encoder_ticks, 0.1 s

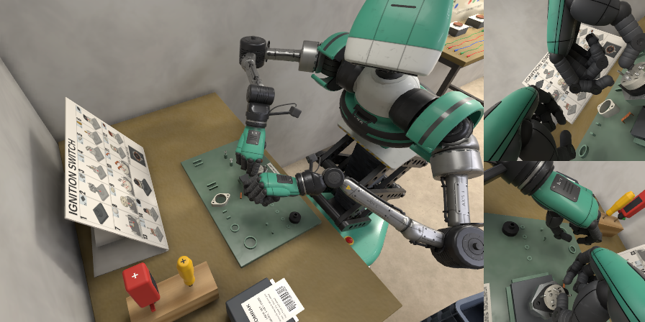R joints 108 43 -82 110 80 -63 23, 537 -21 89, 0 0 -100, 68 73 0, 5, tips 17 32 107, 18 62 108, 6 44 74, -10 40 66, -21 39 60. L joints 67 51 -55 124 20 -47 38, 606 67 89, 60 -14 -78, -63 53 -58, 2, tips 18 -35 107, 19 -59 108, 6 -44 74, -10 -40 66, -21 -39 59. Torso joints 129. Base. Camera 851 440 745, -34 -58 -74, -87 50 0
3273,2533,1110,3298,2959,1331,2313,5,17,32,107,18,62,108,6,44,74,-10,40,66,-21,39,60,2809,2629,1419,3454,2277,1513,2475,2,18,-35,107,19,-59,108,6,-44,74,-10,-40,66,-21,-39,59,129,0,0,2048

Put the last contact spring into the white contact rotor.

3277,2552,1126,3304,2988,1322,2275,11,17,29,107,18,65,108,6,44,74,-10,40,66,-21,39,59,2809,2629,1418,3454,2277,1513,2475,2,18,-35,106,19,-60,108,6,-44,74,-10,-40,66,-21,-39,59,129,0,0,2048
